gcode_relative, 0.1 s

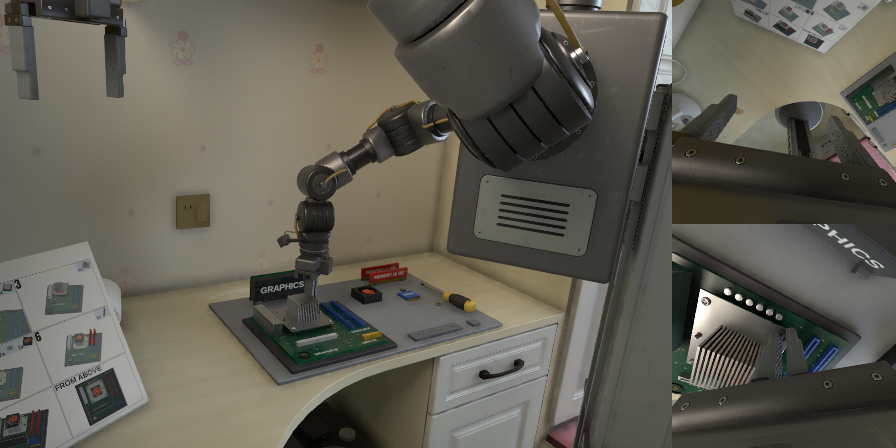R 534 -311 813, 0 1 -100, 12 -99 -1, 8. L 556 309 1306, 0 0 -100, 0 -100 0, 110. Base. Camera 9 787 1351, 38 -88 -27, -91 -41 7

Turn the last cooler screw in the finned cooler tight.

T1 G91 G1 X0.0 Y0.0 Z0.0 A0.0 B0.0 C-12.9 S4.8
